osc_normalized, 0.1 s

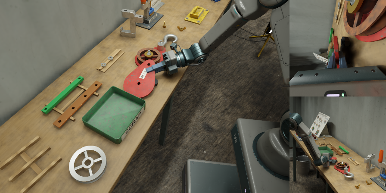R 512 -316 46, 90 35 -25, -17 -24 -96, 8. Camera 465 313 639, 7 -63 -77, -99 -12 1

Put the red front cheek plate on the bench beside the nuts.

[0.002, 0.002, -0.002, 0.001, 0.001, 0.009, 0.13]
